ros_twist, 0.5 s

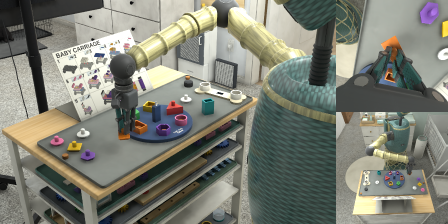R 677 -98 98, 0 0 -100, 97 -23 0, 15. Base. Camera -17 1060 871, 37 -80 -47, -91 -41 -2

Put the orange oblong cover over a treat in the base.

twist: {linear: {x: 0.008, y: -0.103, z: -0.002}, angular: {x: 0.00, y: 0.00, z: 0.69}}
gripper: {position: 0.000}
cmd_vel: {linear: {x: 0.000, y: 0.000}, angular: {z: 0.000}}
